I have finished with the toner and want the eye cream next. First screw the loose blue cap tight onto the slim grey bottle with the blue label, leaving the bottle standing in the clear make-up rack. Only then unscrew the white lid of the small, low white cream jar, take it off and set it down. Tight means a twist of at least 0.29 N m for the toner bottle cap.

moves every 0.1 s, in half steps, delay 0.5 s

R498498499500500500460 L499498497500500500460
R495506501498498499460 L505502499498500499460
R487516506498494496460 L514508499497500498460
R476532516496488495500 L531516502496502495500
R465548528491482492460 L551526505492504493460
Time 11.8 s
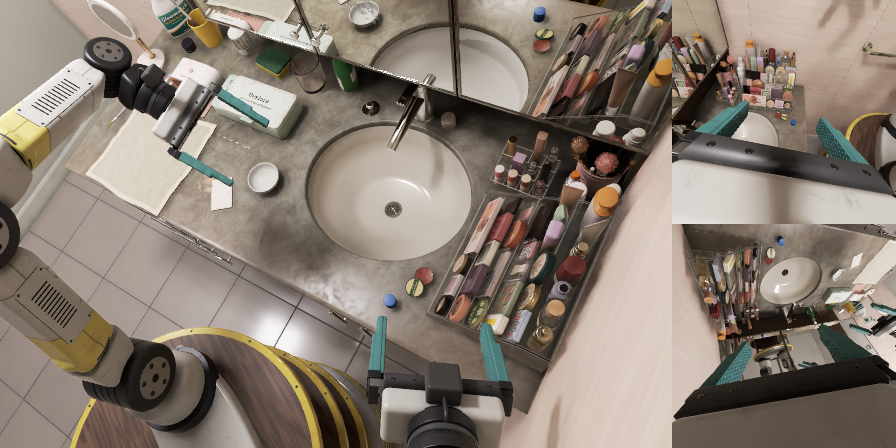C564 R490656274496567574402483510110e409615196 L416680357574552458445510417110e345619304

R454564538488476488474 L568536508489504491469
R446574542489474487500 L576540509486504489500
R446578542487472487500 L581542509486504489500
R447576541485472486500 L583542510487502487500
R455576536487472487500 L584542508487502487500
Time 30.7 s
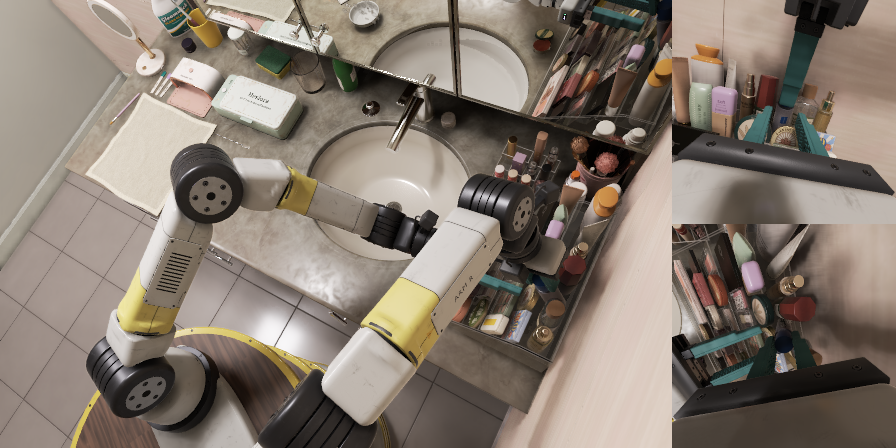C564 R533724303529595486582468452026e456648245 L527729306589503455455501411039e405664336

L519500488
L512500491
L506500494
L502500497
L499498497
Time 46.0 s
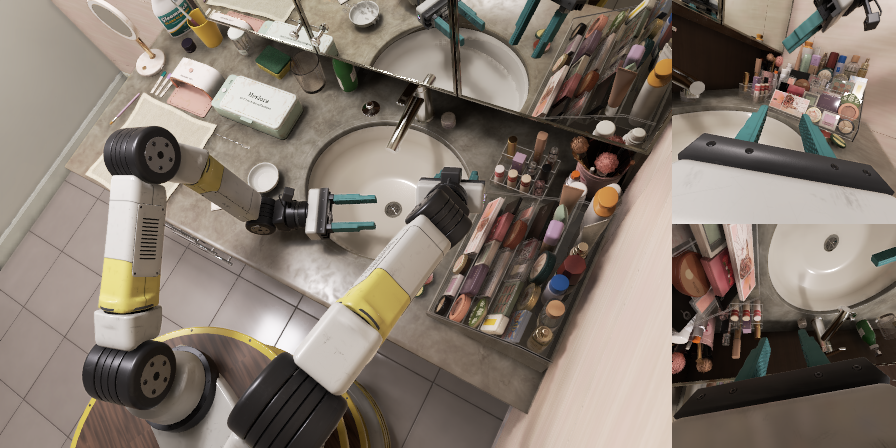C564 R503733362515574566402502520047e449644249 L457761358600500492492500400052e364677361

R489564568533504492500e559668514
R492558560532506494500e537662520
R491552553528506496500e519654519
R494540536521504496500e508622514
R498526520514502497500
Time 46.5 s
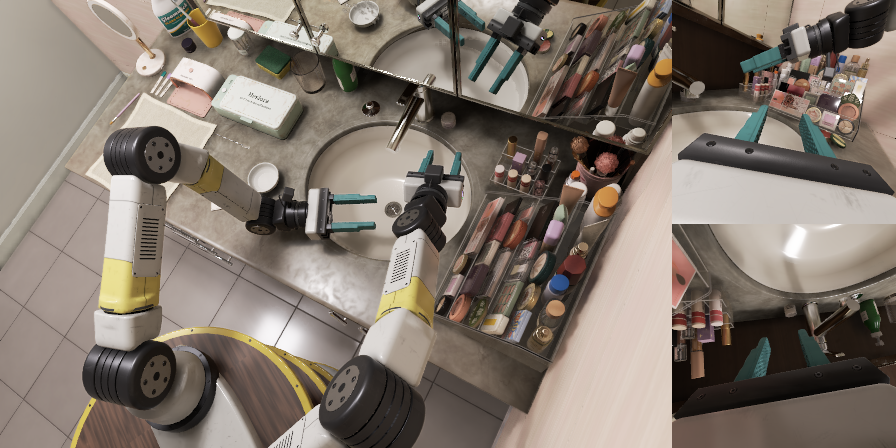C564 R497751384521550584403501524047e468668251 L457761358600500492492500400052e364677361

R500512507
hold
hold
hold
hold
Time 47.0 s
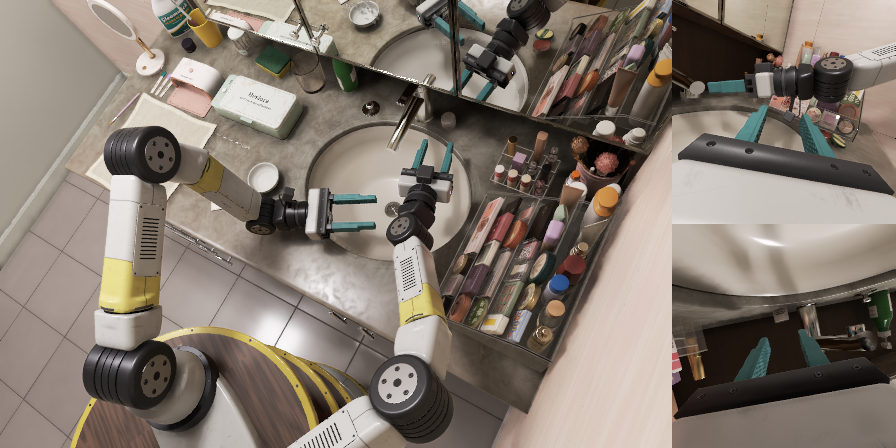C564 R495765399527528592404500528047e476706255 L457761358600500492492500400052e364676361

hold
R501498498
hold
R498496499
hold
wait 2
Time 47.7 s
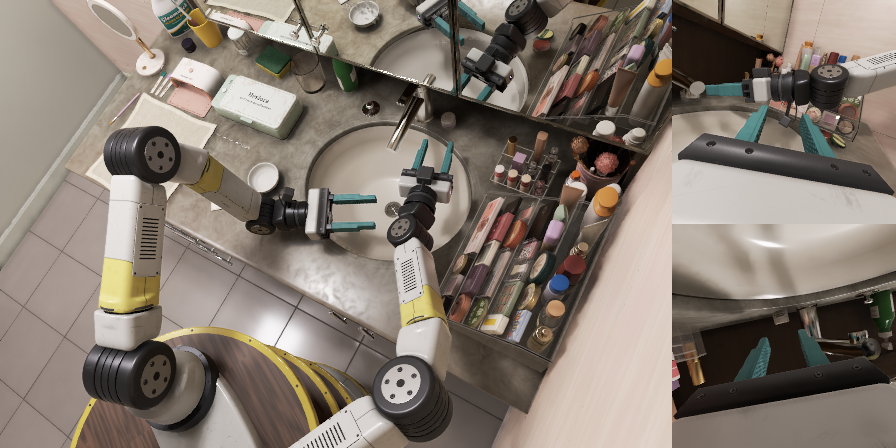C564 R495766399527527593404500528047e476711256 L457761358600500492492500400052e364677361

R501502505
R505506515
R510510530
R516512543
R517516552503500499500
R517516552
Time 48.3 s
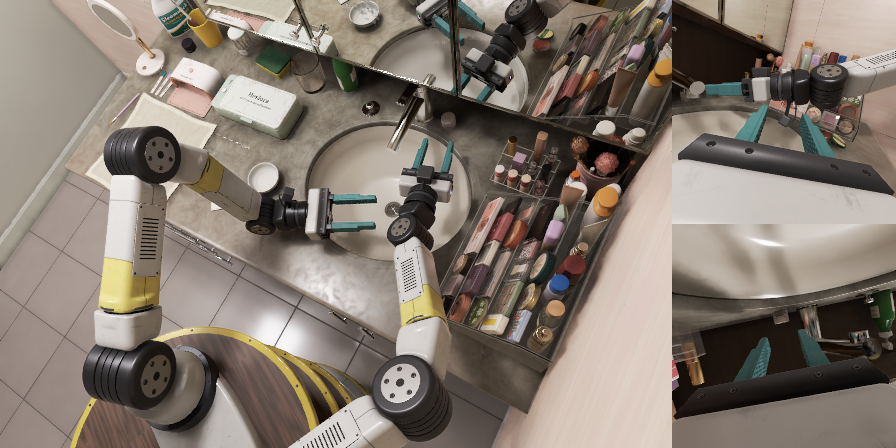C564 R495766400527527593404500528047e476711256 L457761358600500492492500400052e364677361

R515514544
R511508537
R509504528501502498500
R508504519
R504502509
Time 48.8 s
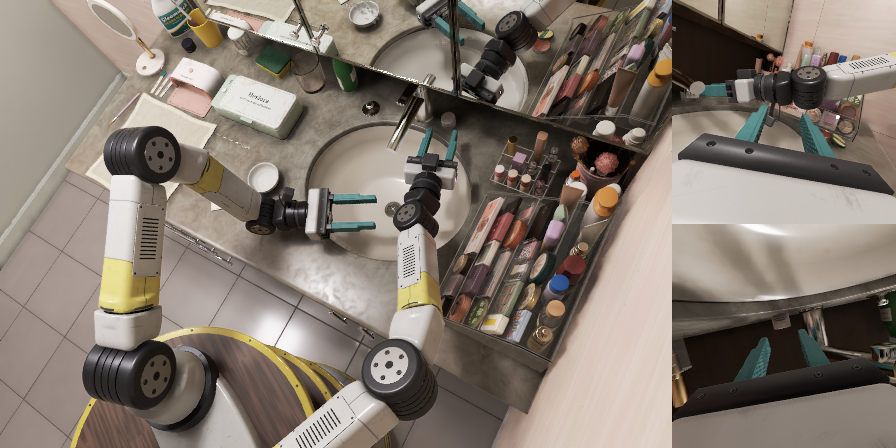C564 R498769410526526593404500527047e470719265 L457761358600500492492500400052e364677361

R502500504
R499496502500500500500
hold
hold
R497496493500500500460
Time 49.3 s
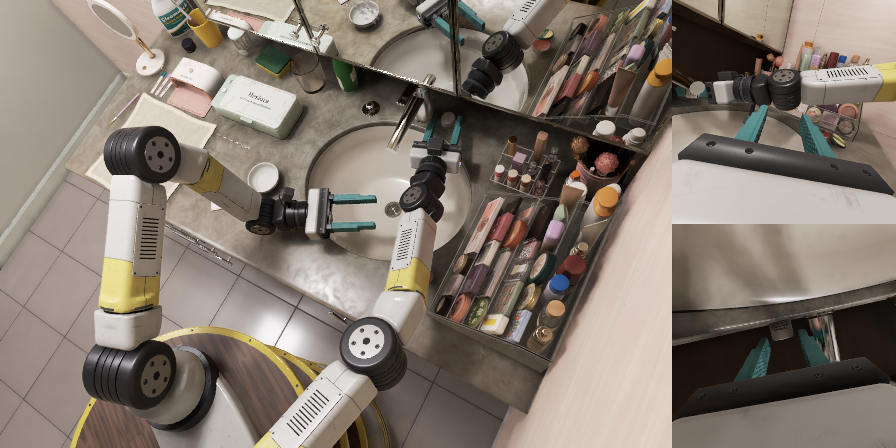C564 R502773421527525593404500528047e457730276 L457761358600500492492500400052e364676361

R497496493500500500460
R499496495500500500460
R498496496
R498496496500500500460
hold
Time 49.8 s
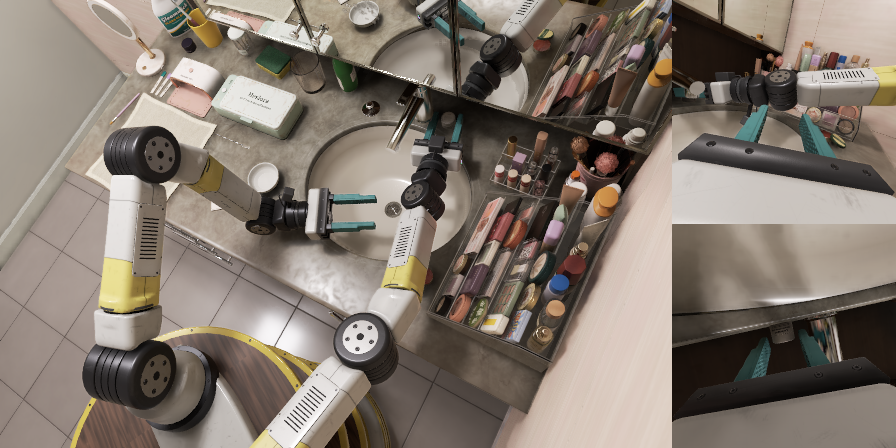C564 R502773422527526593404500528047e455732278 L457761358600500492492500400052e364676361

hold
hold
hold
hold
hold
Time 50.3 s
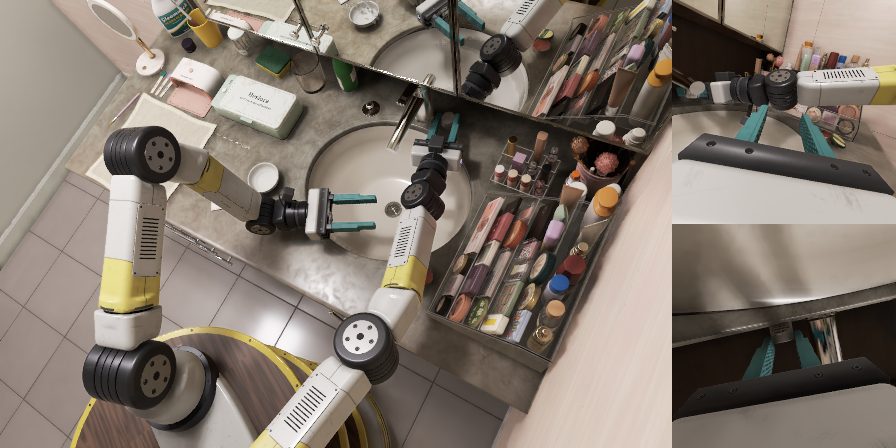C564 R502773422527526593404500528033e455731278 L457761358600500492492500400052e364677361

hold
hold
R495494492
hold
hold
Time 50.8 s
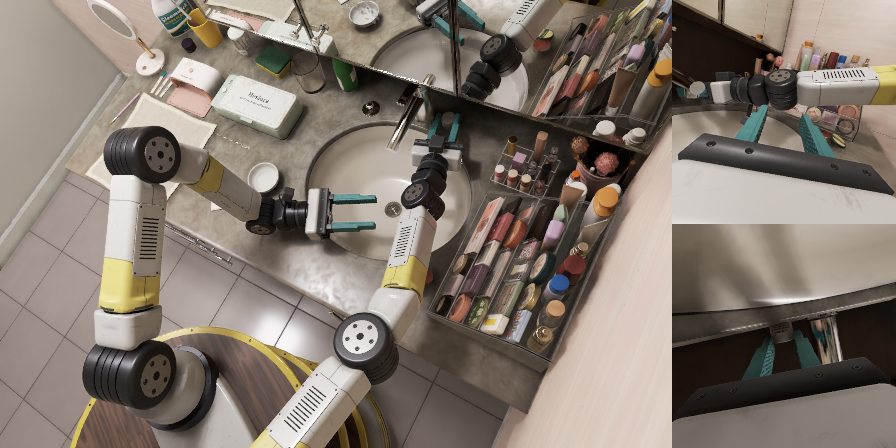C564 R502773422527526593404500528033e455731278 L457761358600500492492500400052e364677361

hold
R496492491
R493488484
R490482473
R486482461
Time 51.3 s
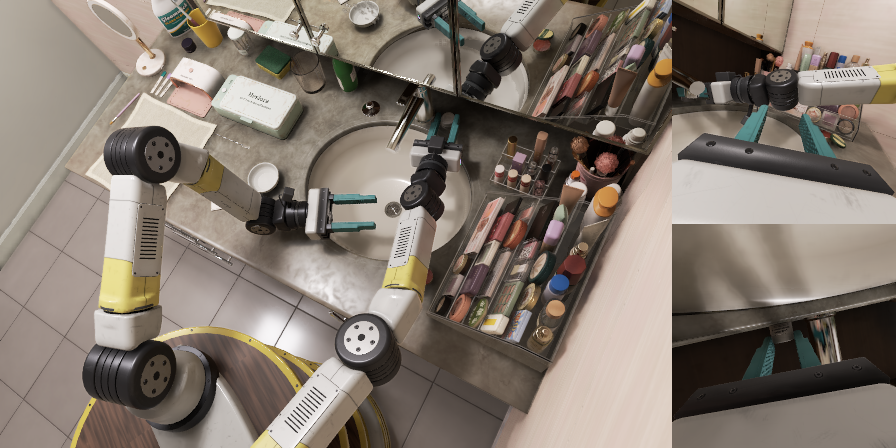C564 R502773421527526593404500528033e456730278 L457761358600500492492500400052e364677361

R479478445
R471476431
R467476419
R461474414e547448430
R459474410e538448432
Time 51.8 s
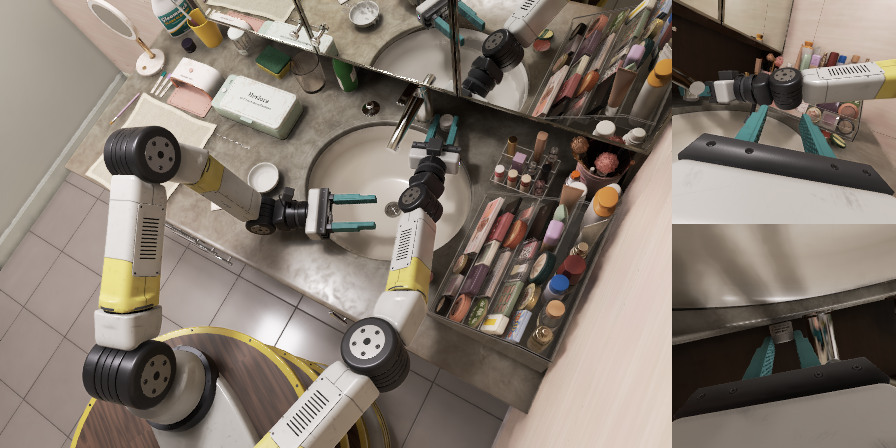C564 R501771419527526593404500528033e461726274 L457761358600500492492500400052e364676361

R459474410e533454433
R459474410e527460435
R458472411e522462436 L502498497
R458472411e519466437 L509498496
R459474413e515468439 L519498495
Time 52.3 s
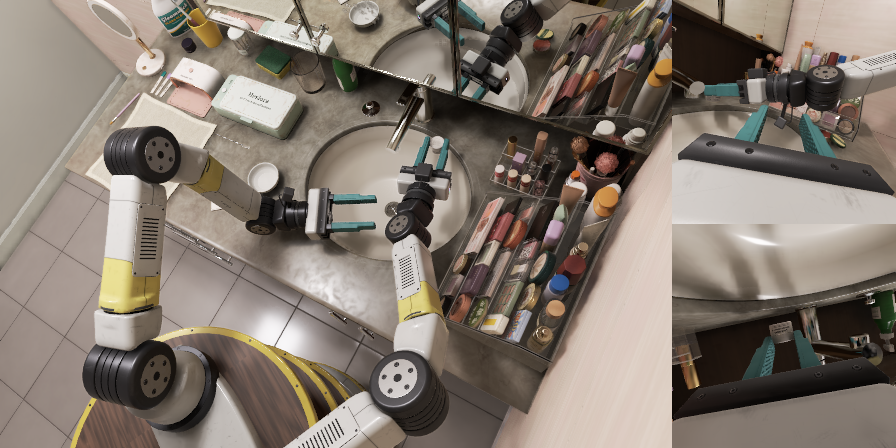C564 R493766399527526593404500528033e476710256 L457761358600500492492500400052e364677361

R462476419e511472446 L526500495
R467478431e507476453 L528500496
R476482451e505484468 L526498495
R484486469e502492480 L522498495
R492492486e502500492 L511498497500498500500
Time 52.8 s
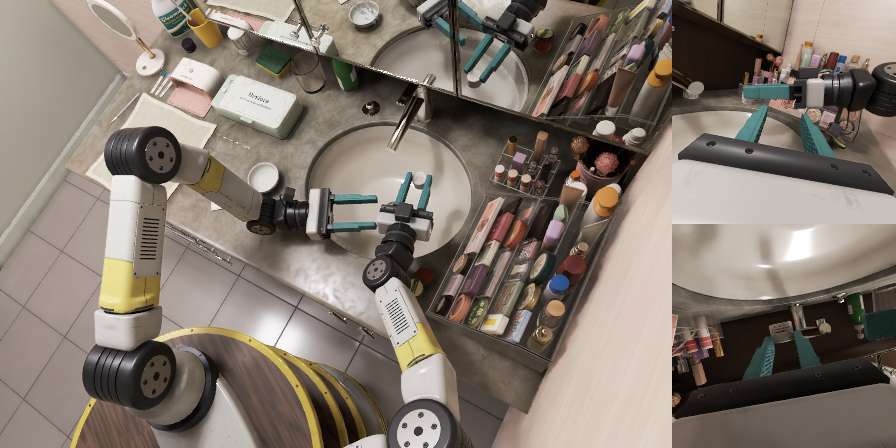C564 R483760377527526593404500528033e484698237 L458761358600500492492500400052e365677361

R498496496e500504500
Re501504503
hold
hold
hold
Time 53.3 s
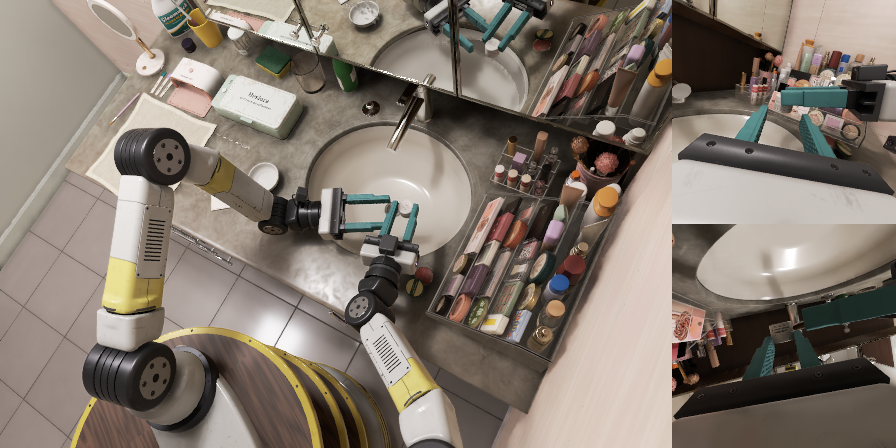C564 R475755357527526593404500528033e486691225 L465761357600500492492500400052e369678361

R500498500
R500500500 L498500499
R500500500
hold
hold
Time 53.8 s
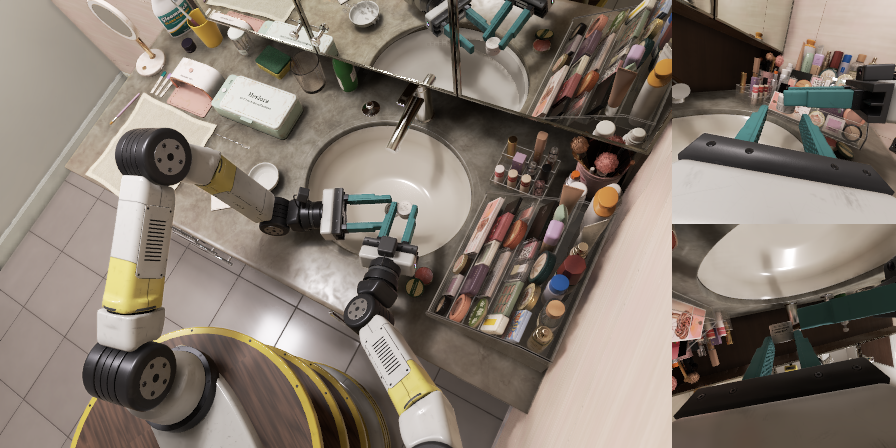C564 R474755357527526593404500528033e486691225 L466761357600500493493500400052e369678361

hold
L505498496
L512498496
L524498496
L534500495
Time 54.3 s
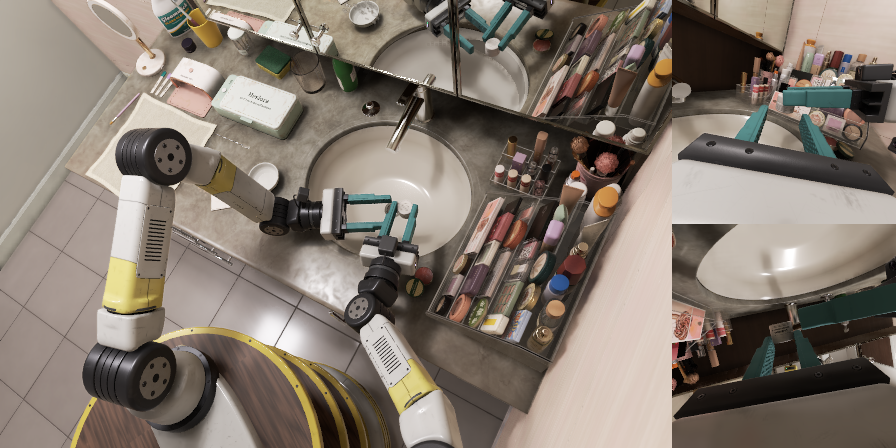C564 R475755358527526593404500528033e486691225 L466761358600500493493500400052e369678361

L536500494
L535500496
L526498495
L516498496
hold
